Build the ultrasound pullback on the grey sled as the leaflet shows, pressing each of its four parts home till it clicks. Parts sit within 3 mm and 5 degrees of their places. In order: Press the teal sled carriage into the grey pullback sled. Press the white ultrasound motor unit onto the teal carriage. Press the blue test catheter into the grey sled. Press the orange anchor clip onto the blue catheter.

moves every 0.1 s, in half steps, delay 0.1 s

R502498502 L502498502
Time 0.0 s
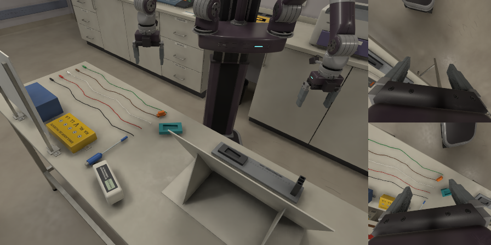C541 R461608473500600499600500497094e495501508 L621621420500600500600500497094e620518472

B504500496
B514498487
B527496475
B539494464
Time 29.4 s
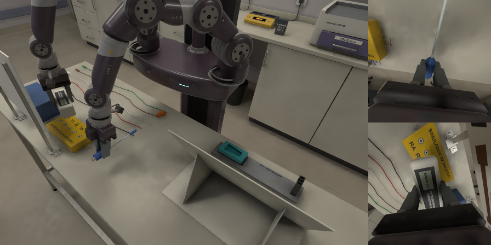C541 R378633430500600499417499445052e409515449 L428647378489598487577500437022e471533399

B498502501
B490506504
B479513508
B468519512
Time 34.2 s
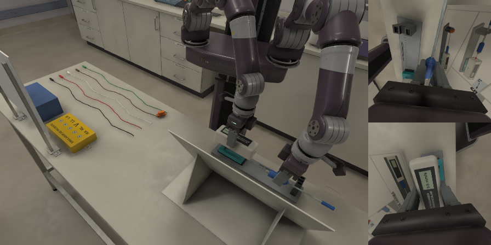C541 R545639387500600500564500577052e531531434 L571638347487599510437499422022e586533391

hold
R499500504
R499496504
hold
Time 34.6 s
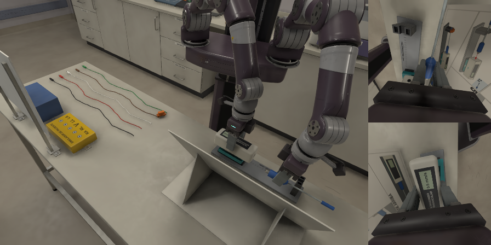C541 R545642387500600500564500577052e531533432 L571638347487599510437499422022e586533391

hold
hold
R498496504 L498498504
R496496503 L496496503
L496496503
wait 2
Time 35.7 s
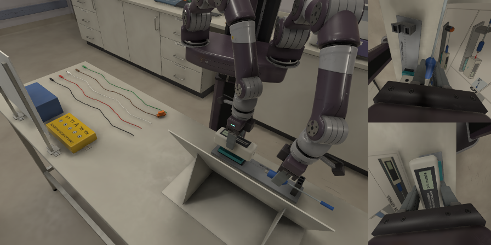C541 R546642389500600499563500577052e532532433 L570638347487599510437499422022e586533391

R502506512
R501512508
R499516504
R500516502
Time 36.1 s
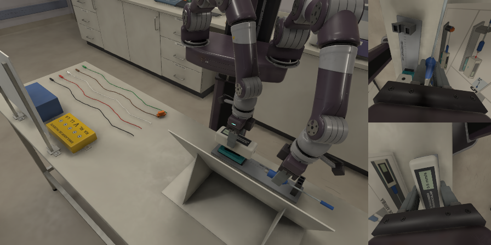C541 R547645392501600500563500578052e533533434 L570637347487599510437499422022e586533391

R499518504
R499520504
R499522504
R499526504
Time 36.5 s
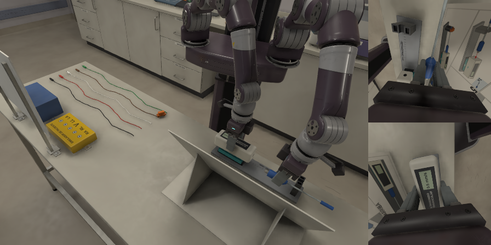C541 R547649392501600500563500578052e533536432 L570637347487599510437499422022e586533391

R498528504
R498524504
R498514504
R498504504
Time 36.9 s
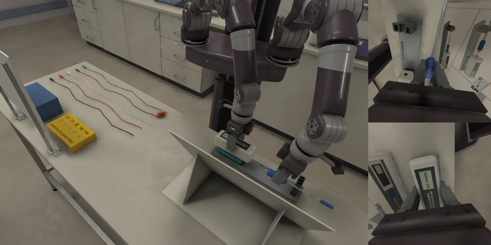C541 R547649392501600500563500578052e533537432 L570637348487599510437499422022e585533390

R498496504
R498488504
hold
R499488504
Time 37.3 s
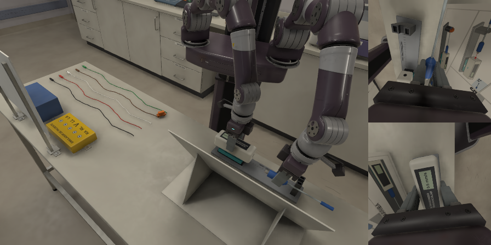C541 R547649392501600500563500578052e533536432 L570638347486599510437499422022e586533391

hold
hold
hold
R500498502 L500500518
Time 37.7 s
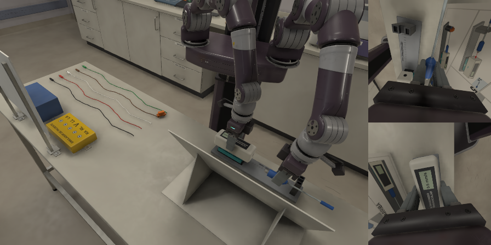C541 R547648392500600500563500578052e533536433 L570637347487599510437499422022e586532391

R500500502 L501500536
R500498502 L502502561
L504506579500502498500
L505508583
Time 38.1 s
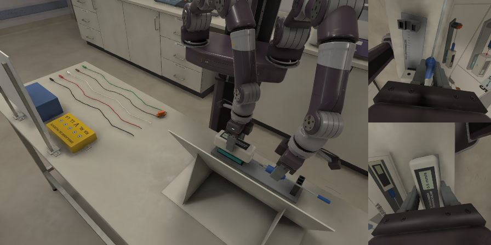C541 R547649392501600500563500578052e533536432 L570638354486599510437499422022e586529394

L504510577
L503516559
L503520541
L501520522
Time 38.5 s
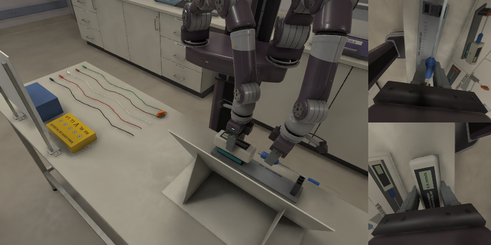C541 R547649392501600500563500578052e533536432 L571641369487599510436499423022e585525399

L499518510
hold
L500502502
hold
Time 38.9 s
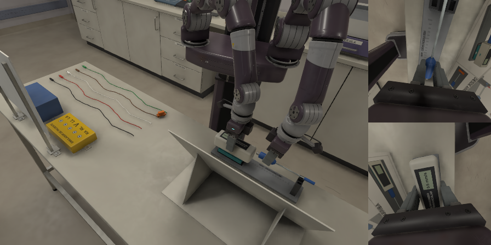C541 R547649392501600500563500578052e533536432 L571645372487599510436500423022e585527398

hold
L498510504
L498520504
L498524504
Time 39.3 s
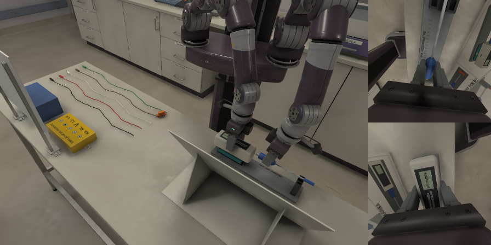C541 R547649392501600500563500578052e533536432 L571647372487599511436500423022e585528398

L498518504
L495510507
L491502511
L486498514
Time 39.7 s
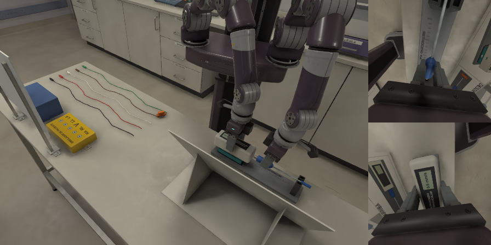C541 R547649392501600500563500578052e533536432 L571651372487599510436500423022e584531396

L482496518
L479496520
L479498520
R502496502 L484498516
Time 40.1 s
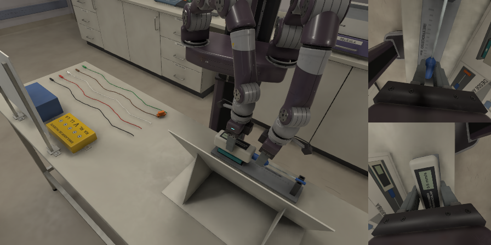C541 R547649392501600500563500578052e533536432 L567651375488599509436500423022e581531398

L488498513
L495498507
L502498502
L506498497502500502500
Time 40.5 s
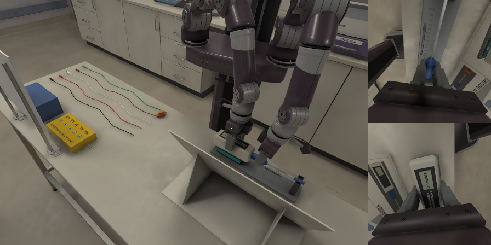C541 R546649393501600500563500577052e533536433 L567651375488599510436500423022e581531398

L511498493
hold
R499496504498500500500
hold
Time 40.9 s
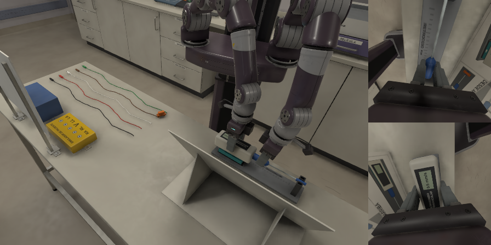C541 R547649392501600500563500578052e533536432 L568651375487599510437500423022e582531397

hold
L500498502
L498498504
hold
R497498506498500500520 L498498504500500500520
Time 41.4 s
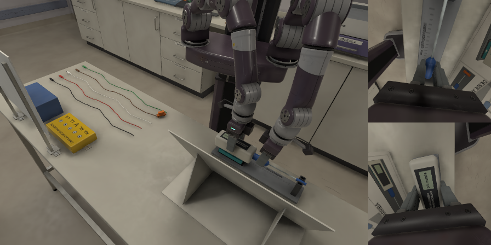C541 R547649392501600500563500578052e533536432 L568651375487599510437500423022e582531397

hold
L498498504
hold
R498498502500500500500
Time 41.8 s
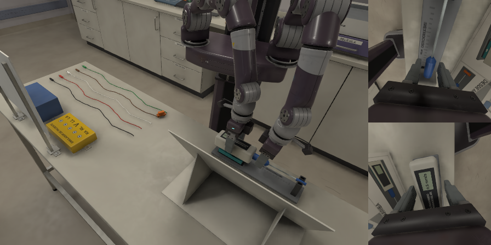C541 R547649392501600499563500578072e533536433 L568651375487599510437500423042e582531397

R498482502
R493462505 L500494502
R472440517 L499476504
R446432531 L498454504
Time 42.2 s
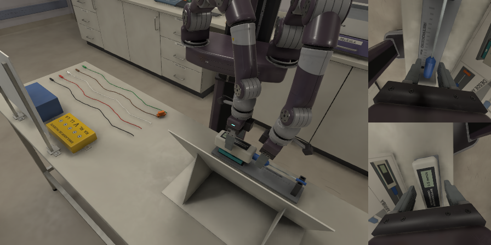C541 R546644393501600499563500578072e532533434 L568650375487599511436500423042e582531397

R422440544 L493424507
R405454552 L484406512500496500500
R396468555 L457426537500486498500
R394478557 L428458561499476496500
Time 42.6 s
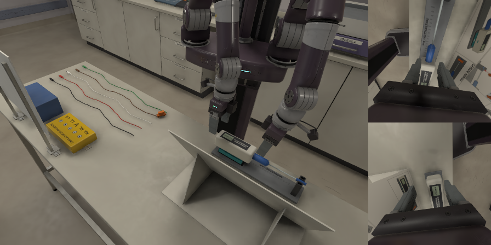C541 R529632401501600498563500578072e523519441 L565634376486599509439499421042e583520404

R394484557 L410490575499472496500
R393484561 L403506580499468496500
R397484565 L405512583501468496500
R402486572 L404512585501468496500
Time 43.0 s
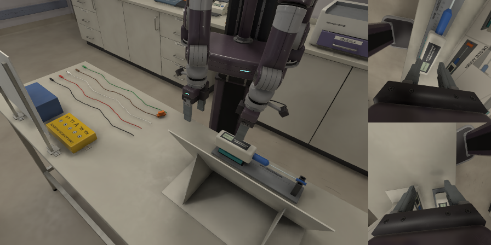C541 R506629413501600499563500578072e509512448 L546633392489599505457499410042e572514415

R407486579502500500500 L404514585498468498500
R415486584 L405514581498468498500
R420484591 L405514583501468496500
R426484593 L405512583500468498500
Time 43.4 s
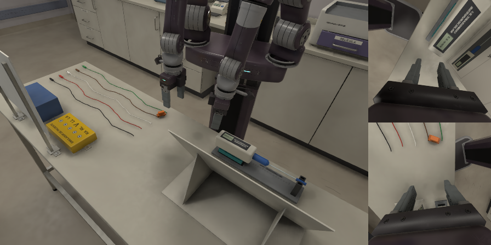C541 R487626430502600498563500578072e497507458 L526636409492600501479499402042e555515424

R431486598 L405514583500468498500
R437486601 L405514583500468498500
R440484605 L404514585501468496500
R444484606 L407514583502468498500
